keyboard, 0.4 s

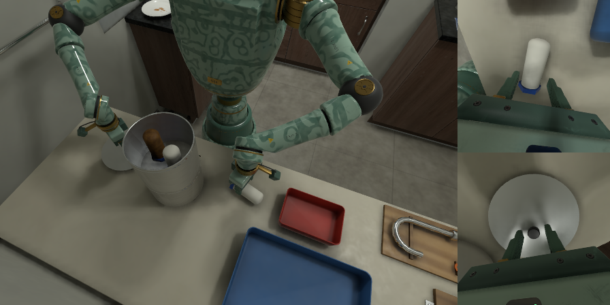R -402 733 489, 1 100 0, -65 0 76, 44. L 54 706 314, 0 100 -1, -60 -1 -80, 57. Base. Camera 773, 0 85 53, 100 0 0

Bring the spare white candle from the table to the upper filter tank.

L> f41 w1
